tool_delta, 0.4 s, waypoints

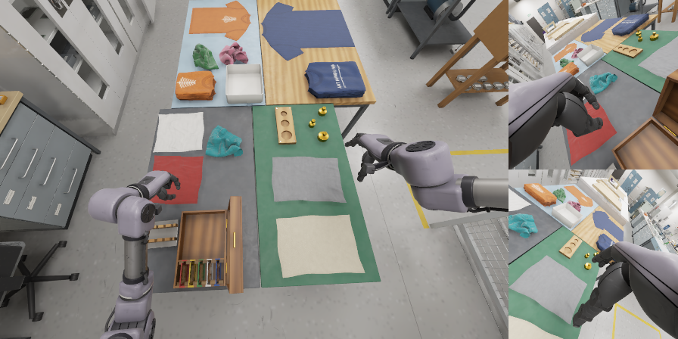R 310 534 273, 0 100 0, -3 0 100, 96, tips 15 -12 123, 26 105 124, 5 106 125, -16 106 122, -40 102 103. L -274 646 211, 14 99 -2, -15 0 -99, 7, tips 15 -30 124, 22 -62 125, 5 -44 74, -11 -40 66, -27 -38 59. Base. Camera 1772, 0 91 41, 100 0 0

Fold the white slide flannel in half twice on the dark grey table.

R501499501500500500500 L499501500500500500501t500501499i500499501m500500499r500500500l500500500 B616465624
